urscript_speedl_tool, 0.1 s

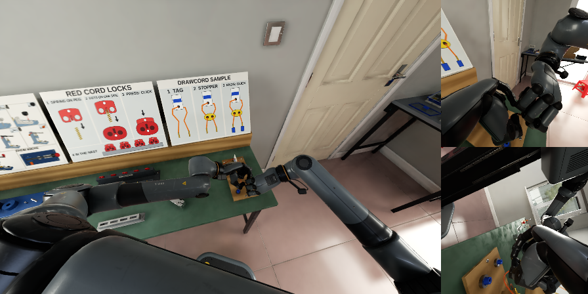R 121 576 280, -47 82 32, -79 -23 -56, 0, tips 17 38 107, 24 51 109, 6 44 67, -13 42 60. L 108 559 295, 57 75 -34, -57 7 -82, 6, tips 17 -31 107, 25 -62 109, 6 -44 75, -13 -40 66. Base. Head 15 49. Camera 1455, 0 75 66, 100 0 0

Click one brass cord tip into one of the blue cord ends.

speedl(in_tool([0.000, 0.000, 0.000, 0.00, 0.00, 0.00]), a=5) # right
rq_move(255) # right
set_thumb([0.000, 0.000, 0.000]) # right
set_index([0.000, 0.000, 0.000]) # right
set_middle([0.000, 0.000, 0.000]) # right
set_ring([0.000, 0.000, 0.000]) # right
speedl(in_tool([0.003, 0.001, 0.025, 0.02, -0.05, -0.05]), a=5) # left
rq_move(239) # left
set_thumb([0.000, 0.000, 0.000]) # left
set_index([0.000, 0.000, 0.000]) # left
set_middle([0.000, 0.000, 0.000]) # left
set_ring([0.000, 0.000, 0.000]) # left
set_base([0.000, 0.000, 0.00])
set_head([0.00, 0.00])
